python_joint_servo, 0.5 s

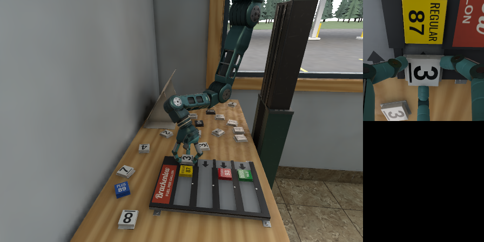R joints -44 14 84 40 -107 81, 295 299 36, 0 1 -100, 88 -48 0, 51, tips 0 -35 152, 31 18 152, -27 16 152. Torso joints 812. Base. Camera 227 975 573, 12 -88 -47, -99 -13 -1
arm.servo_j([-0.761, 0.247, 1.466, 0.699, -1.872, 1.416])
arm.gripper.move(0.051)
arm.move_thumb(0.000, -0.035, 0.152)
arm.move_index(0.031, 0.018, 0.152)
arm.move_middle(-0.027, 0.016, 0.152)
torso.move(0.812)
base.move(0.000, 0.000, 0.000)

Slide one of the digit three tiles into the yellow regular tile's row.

arm.servo_j([-0.768, 0.238, 1.462, 0.701, -1.859, 1.416])
arm.gripper.move(0.036)
arm.move_thumb(0.000, -0.021, 0.149)
arm.move_index(0.017, 0.006, 0.147)
arm.move_middle(-0.016, 0.011, 0.148)
